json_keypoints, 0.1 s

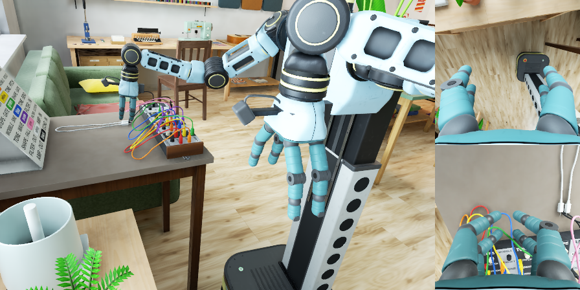R 583 -370 113, 13 -1 -99, -1 -100 1, 17, tips 19 -17 131, 19 16 131, -19 17 131, -19 -16 131. L 370 365 289, 0 0 -100, 0 -100 0, 112, tips 19 66 131, 19 -66 131, -19 -66 131, -19 66 131. Base. Camera 588 672 525, -30 -84 -46, -95 30 8
{"right": {"points": [566.8, -368.6, 232.0, 583.1, -351.4, 112.9, 582.8, -388.8, 113.3], "thumb": [18.7, -17.1, 130.7], "index": [18.6, 16.4, 130.9], "middle": [-18.6, 16.6, 130.9], "ring": [-18.6, -16.4, 131.3]}, "left": {"points": [370.1, 365.4, 409.1, 369.7, 299.1, 289.4, 369.7, 430.8, 288.9], "thumb": [18.6, 66.1, 131.0], "index": [18.6, -66.1, 131.0], "middle": [-18.6, -66.1, 131.0], "ring": [-18.6, 66.1, 131.0]}, "base": [0.0, 0.0, 0.000]}

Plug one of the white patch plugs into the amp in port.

{"right": {"points": [564.5, -372.2, 231.7, 580.9, -354.3, 112.7, 580.6, -392.1, 113.0], "middle": [-18.6, 16.7, 130.9], "ring": [-18.6, -16.3, 131.3]}, "left": {"points": [367.4, 361.3, 411.2, 367.2, 295.4, 291.2, 367.2, 427.1, 291.2]}, "base": [-1.2, -48.5, 0.029]}
